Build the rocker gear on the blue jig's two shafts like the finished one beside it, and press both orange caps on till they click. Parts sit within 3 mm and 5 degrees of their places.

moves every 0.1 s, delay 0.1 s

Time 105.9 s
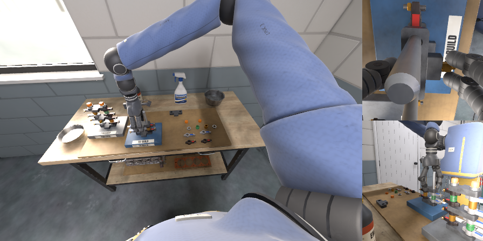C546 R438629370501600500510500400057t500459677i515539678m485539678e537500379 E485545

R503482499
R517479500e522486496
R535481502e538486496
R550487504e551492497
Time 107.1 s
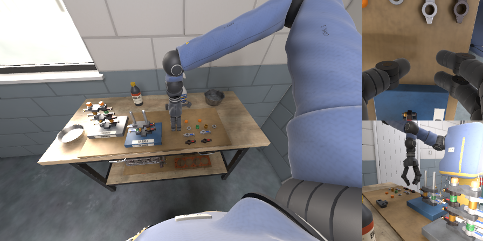C546 R491634373500600500509500400031t500473676i515526678m485527677e587501375 E485545

R536532499t500501500i500499500m500499500e531524497
R522526499500501499500t500506498i500495499m500495499
R512518499t500494503i500504502m500504502
R504508499t500495502
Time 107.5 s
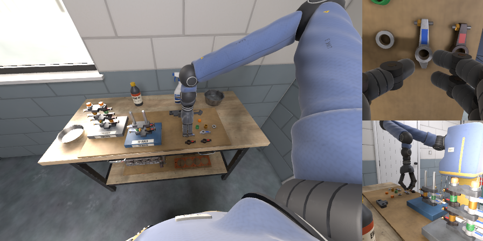C546 R505647372500600500507500400019t500479674i515521677m485521676e600511374 E485545

Ri500504501
hold
hold
R499499499
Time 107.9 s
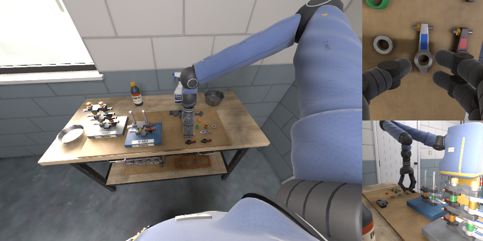C546 R506649372500600500507500400028t500474677i515525678m485525678e601512374 E485545

hold
hold
R499499500
hold
hold
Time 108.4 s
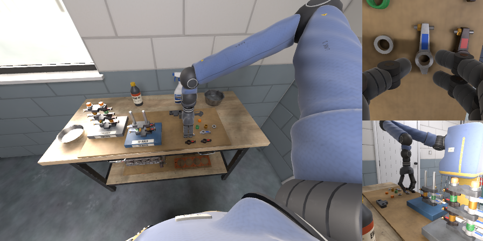C546 R506649373500600500507500400029t500474677i515525678m485525678e601512374 E485545

hold
R499504499501498500500
R499511499501496500500
R499514499
R500512499
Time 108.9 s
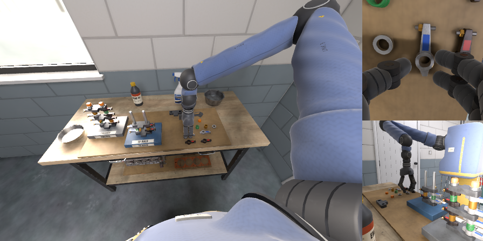C546 R506651373500600500510500401029t500474677i515525678m485525678e600514375 E485545

R500506498
R499501498
hold
Rt500504500i500496500m500496500
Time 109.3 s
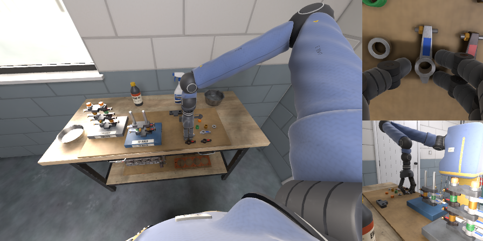C546 R506655373500600501511500401029t500474677i515525678m485525678e600517376 E485545

Rt500505500m500495500
R499500499t500505500i500495500
Rt500505500i500495500m500495500
Rt500504498i500497499m500497499
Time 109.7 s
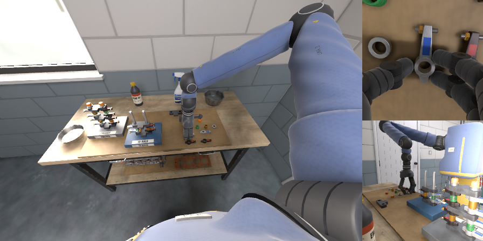C546 R506655373500600501511501401022t500477677i515521678m485521678e600517376 E485545

Rt500508497i500495498m500495498
Rt500512495i500492497m500493497
Rt500511496
Ri500492498
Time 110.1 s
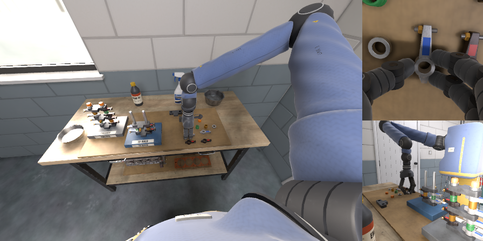C546 R506655373500600501511501401017t500480676i515520677m485518677e600517376 E485545

hold
hold
R499491499
R499481499500499500500e504488495
R496468499500496500500e504479492
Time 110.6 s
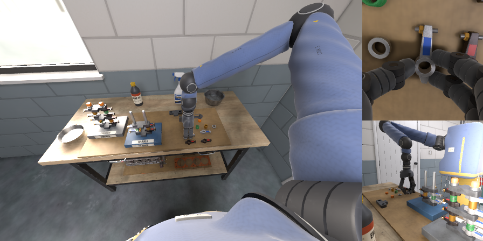C546 R506654373500600500511500401016t500480676i515520678m485518677e600516375 E485545

R492460498500490500500t500509497i500491497e501476491
R483461499500478500500e492475494
R474465500500467500500e481476498
R469468501500461499500e475476500
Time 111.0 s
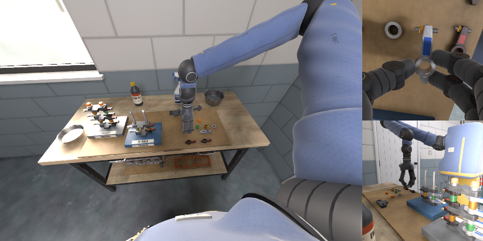C546 R502639373500600500528501404016t500480676i515520678m485518677e599505372 E485545

R469468502500459500500e475476498
R468466501500458500500e476475496
R469466500500458500500e476476496
R469467500500458500500e476476495
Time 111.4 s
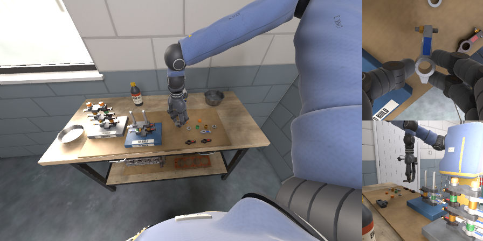C546 R489625374500600500578500438016t500480676i515520678m485518677e587493371 E485545

R468467501500458500500e475476494
R468467501500458500500e476477492
R468467501500458501500e476476490
R469467500500458501500
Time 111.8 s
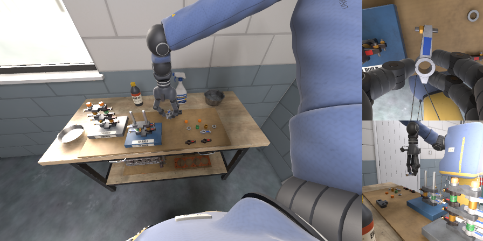C546 R476611375501600500600499497016t500480676i515520678m485518677e575482368 E485545

R468468501501458500500
R467473501501458500500
R463479500500457500500e468482491
R460487501500457501500e463486492
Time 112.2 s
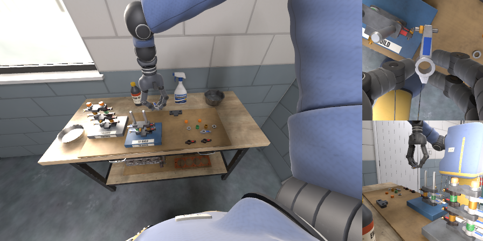C546 R462598376501600500582499557016t500480676i515520678m485518677e563471363 E485545

R458494501500458501500i500490496e460491494
R459498501500460500500
R461500501501463500500
R466500501501468501500
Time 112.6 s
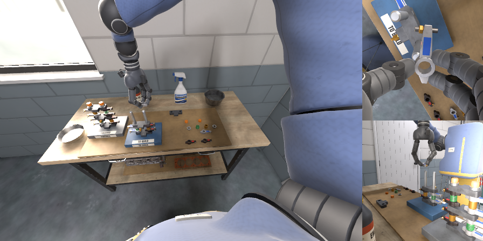C546 R444595376501600500533500595016t500480676i515519678m485518677e545465360 E485545

R473500500500474501500
R482499500500482501500
R488499500501489501500
hold
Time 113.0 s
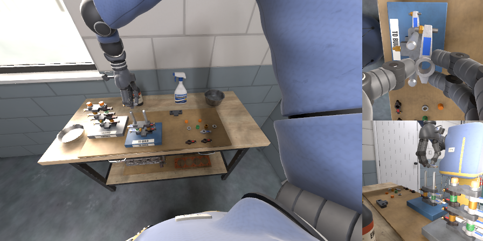C546 R433596377501600500493500600016t500480676i515519678m485518677e534464357 E485545

R498499498
hold
R499499498500500500500
hold
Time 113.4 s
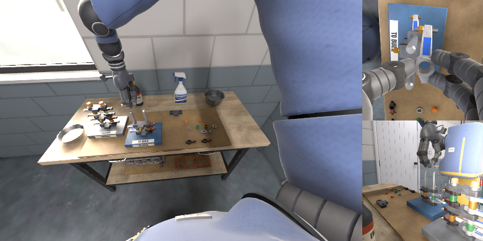C546 R431596377500600500489500599016t500480676i515519678m485518677e532464357 E485545

R496502492500499500500
R494506485
R495509485500499500500
R496510489500499500500
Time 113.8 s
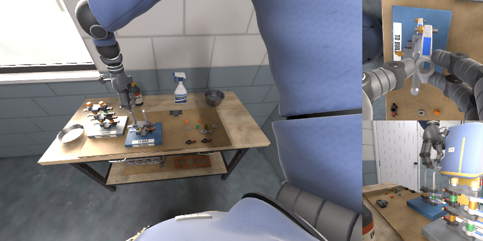C546 R430598374500600500488500599016t500480676i515519678m485518677e531465357 E485545

R498510493
R499511497
R499515499
R499520498
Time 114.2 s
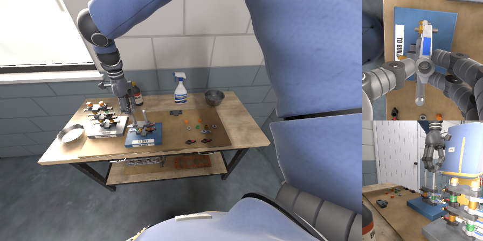C546 R429603372500600500487500599016t500480676i515519678m485518677e529467359 E485545

R499527498e491515510
R499532499
R499532499
R499528498
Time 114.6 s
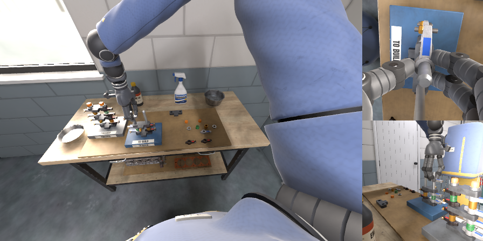C546 R429616372500600500487500599016t500480676i515519677m485518677e526473363 E485545

R499521498
R499513498t500507498i500493498m500496499
R499505499t500502499i500497499m500499499
Rt500499500i500501500m500501500
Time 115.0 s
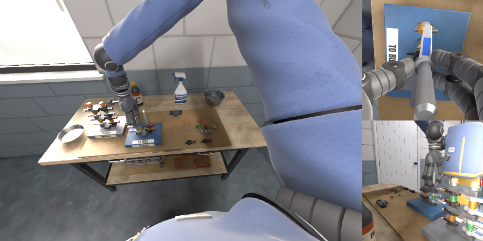C546 R429625371500600500487500599017t500480676i515519677m485518677e524479366 E485545

Rt500498500i500502500m500502500
Rt500497500i500503500m500503500
Rt500497500i500503500m500504500
hold
Rt500498500i500502500m500503501
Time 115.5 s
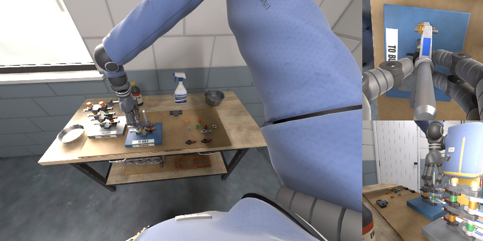C546 R429625372500600500487500599023t500476676i515522678m485521677e524480366 E485545

Rt500498500i500502500m500503501
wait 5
R500499498
Rm500501500
hold
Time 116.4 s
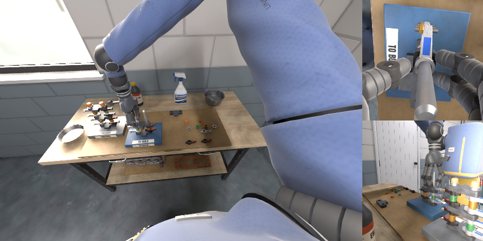C546 R430625371500600500487500599029t500473676i515525678m485525678e524480366 E485545

hold
R499490499
R499480499
R499465499
R500453499
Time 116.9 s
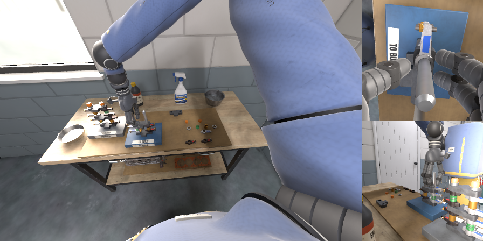C546 R430621371500600500487500599030t500473676i515525678m485526678e525477365 E485545

R501444500500501499500e512470481
R504444499500504499500e514472481
R516463496500516500500m500499500e524485492
R532485494499529500500e535499504
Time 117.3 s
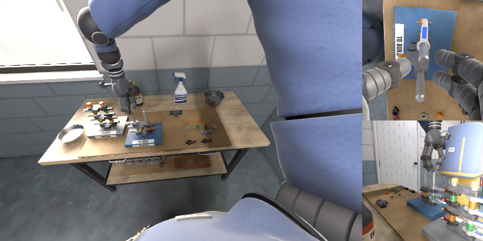C546 R430598372500600501490499599030t500473676i515525678m485526678e532465357 E485545

R543497493499538500500
R547501492499542499500
R547505490499543499500
R544509490500543499500e542514508
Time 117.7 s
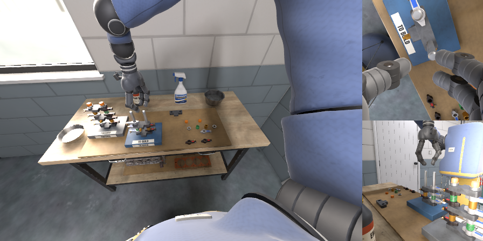C546 R447595369499600500541500591029t500473676i515525678m485525678e550466360 E485545

R540518490500543499500e536518510
R537527491499544499500e532524513
R535532493499544499500e530527514
R535533494500543499500e529528513
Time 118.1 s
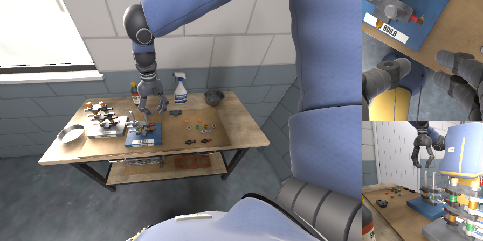C546 R466603366500600500588500547029t500473676i515525678m485525678e567473365 E485545

R535533493500543499500e529528512
R535533492500544499500e529529511
R535533492500544500500e529529508
R534533492500543500500e531529507
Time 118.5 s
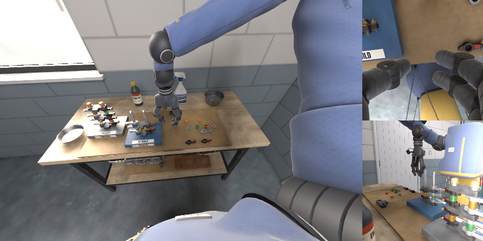C546 R481618363500600500599500483029t500473676i515525678m485525678e580485369 E485545

R535532493500543499500e531530506
R534532493500543499500e530531505
R532533493500542500500e529530503
R529531494500539500500e526526501
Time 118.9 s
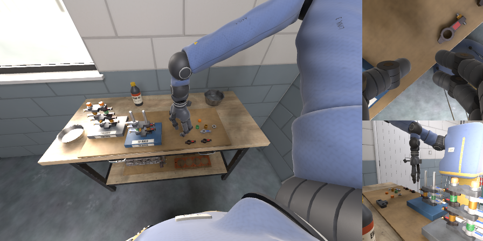C546 R497633361500600500568500426029t500473676i515525678m485525678e593498372 E485545

R522528495500533499500
R513524496500526499500
R507517497500518500500
R504510498500511500500
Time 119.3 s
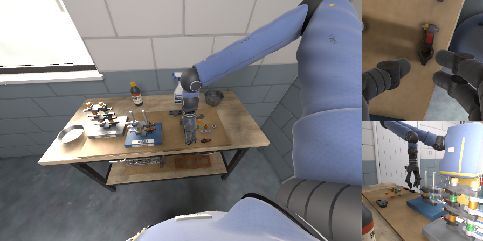C546 R507646359500600500523500403029t500473676i515525678m485525678e600508373 E485545

R502504498500506500500
hold
hold
hold
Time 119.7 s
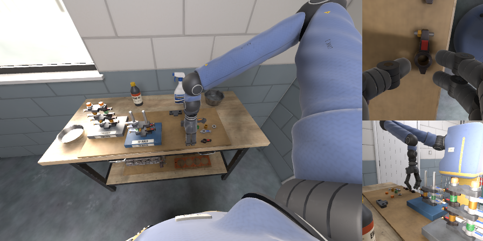C546 R508649359500600500512500401029t500473676i515525678m485525678e602511373 E485545

R499505500
R499511501500501500500
R500514500
R500512499e503516503
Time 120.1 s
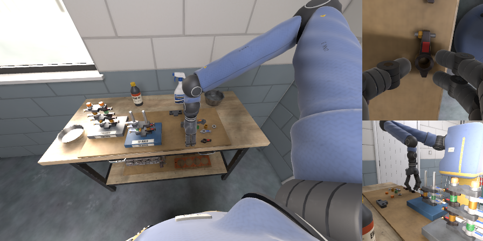C546 R508652359500600500511500401029t500473676i515525678m485525678e601513374 E485545

R499506499e504513502
Re503506500
hold
Rt500503500i500497500m500496500
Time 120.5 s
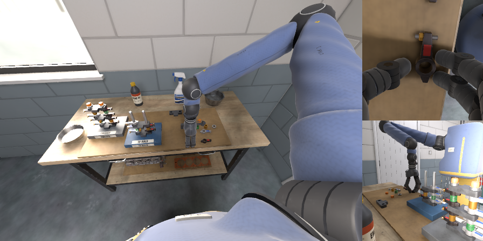C546 R508655359500600500511500401029t500473676i515525678m485525678e601517375 E485545

Rt500504500i500496500
R500499498500501500500i500496500m500495500
Rt500504500i500496500m500495500
Rt500504500i500496500
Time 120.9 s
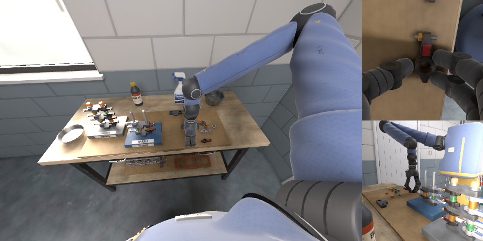C546 R508655359500600500511500401022t500477676i515521678m485520678e601517375 E485545

Rt500499500i500501500m500499500
Rt500504499i500498499m500497499
R499500499t500508497i500495498m500494498
Rt500511496i500492497m500492497
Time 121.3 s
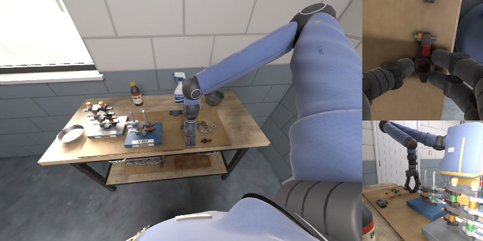C546 R508655359500600500511500401019t500478676i515520678m485519678e601517375 E485545

hold
Rt500510497i500492498m500492497
hold
hold
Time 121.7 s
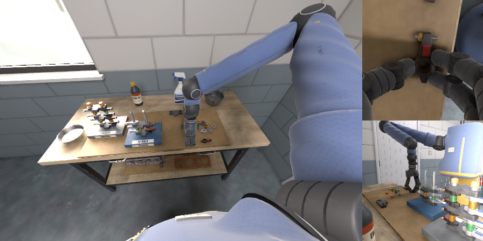C546 R508655359500600500511500401016t500480676i515519677m485518677e601517375 E485545

R499491499
R498481499
R494467499
R488457500
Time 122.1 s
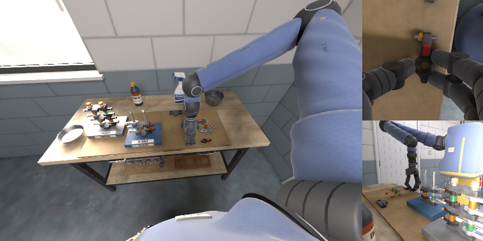C546 R508650359500600500510500401016t500480676i515519678m485518678e602514374 E485545

R475454503e485469495
R463456504500499499500e472468499
R456457505e467472501
R456458505e468474499
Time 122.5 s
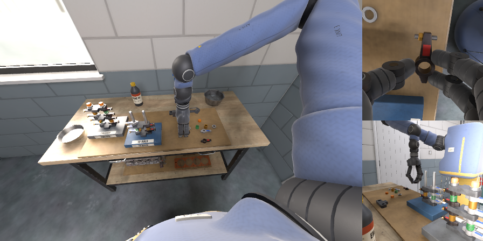C546 R496630361500600500511500401016t500480676i515519678m485518678e595501373 E485545

R457457506e470474497
R457458505e471476497
R457458504e469477496
R456460505e467478495
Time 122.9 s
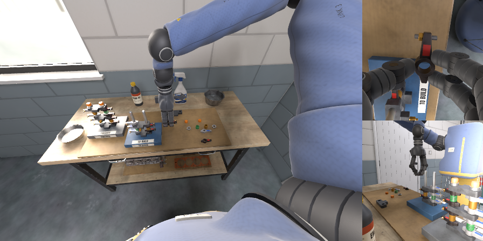C546 R477612364500600500511500401016t500480676i515519678m485518678e580489371 E485545

R452464506e464481496
R450469506500499500500e460485497
R450477506e459490498
R455486505e462495500
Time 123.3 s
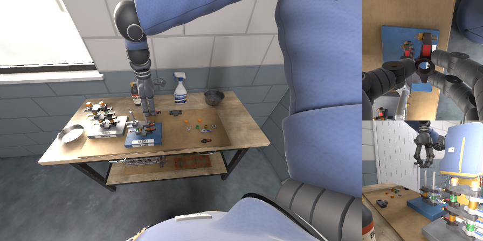C546 R457598367501600500512500401016t500480676i515519678m485518678e563480369 E485545

R466493503e472499501
R478496502
R490498500
hold
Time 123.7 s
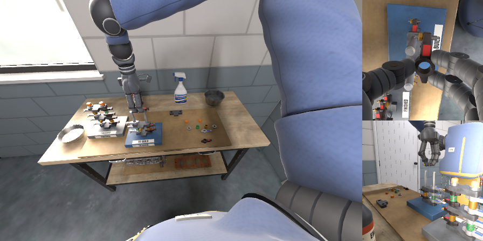C546 R444596369501600500512500401016t500480676i515519678m485518678e549478368 E485545

hold
hold
R500502504500499501500
R502505510
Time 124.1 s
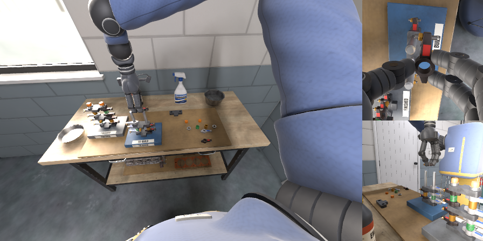C546 R444596369500600500512500401016t500480676i515519678m485518678e549478369 E485545

R504507513500499500500
R504508511501498500500
R502509506
R500509501
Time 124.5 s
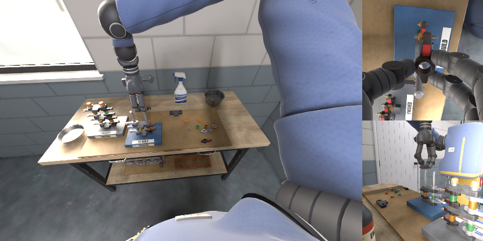C546 R445600374500600500515500401016t500480676i515519678m485518678e551481370 E485545

R499510498
R499511498
R499517499e496510505
R499523499e495514507
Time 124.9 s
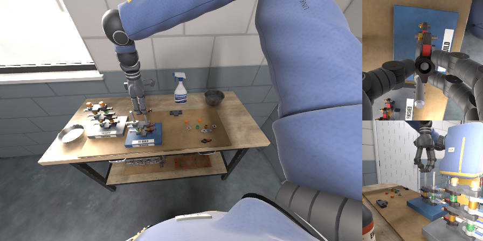C546 R445605374500600500515500401016t500480676i515519678m485518678e550484372 E485545

R499528498e495519510
R499530499500500500500e495520510
R500527499e495518509
R500522498e497515507
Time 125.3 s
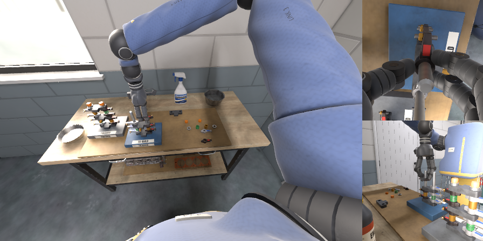C546 R445618374500600500515500401016t500480676i515519678m485518678e547490375 E485545

R500515498
R499510498t500507497i500493497m500494498
R499504499t500502499i500498499m500498499
Rt500499500i500501500m500501500
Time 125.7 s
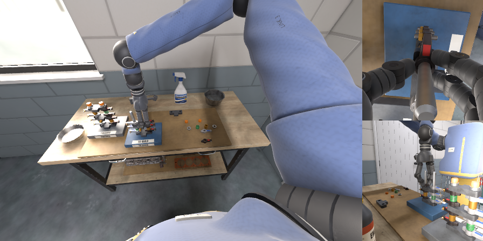C546 R445624374500600500515500401016t500480676i515519678m485518678e546495377 E485545

Rt500498500i500503500m500502500
Rt500497500i500504500m500503500
Rt500496500i500504500m500504500
hold
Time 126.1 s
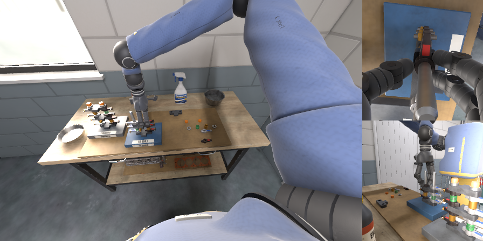C546 R445624374500600500515500401022t500477676i515522678m485520678e546495377 E485545

Rm500504500
Rt500499500i500501500
hold
Rt500499500i500501500
hold
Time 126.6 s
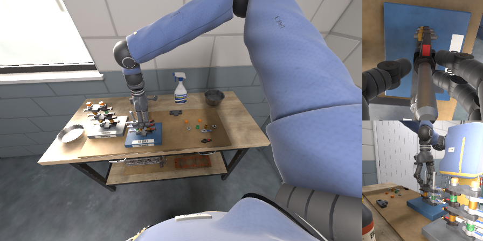C546 R445624374500600500515500401029t500473676i515525678m485525678e546495377 E485545

hold
Rt500495500i500505500m500506500
hold
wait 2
R502499499
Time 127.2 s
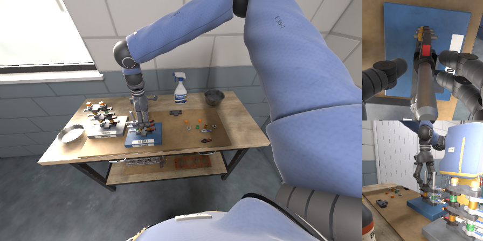C546 R445624374500600500515500401039t500469676i515530678m485530678e546495377 E485545

R508500499
R513500500
R515501500
R515501500
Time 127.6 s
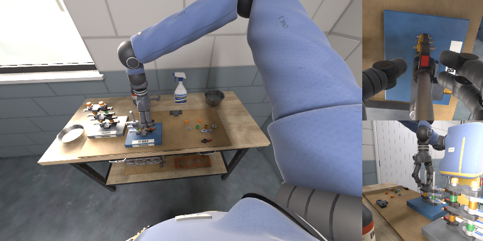C546 R450625375500600500515500401039t500469676i515530678m485531678e550495377 E485545

R514500500
R511500498500502499500
R505500495500504499500
R501499494500504500500
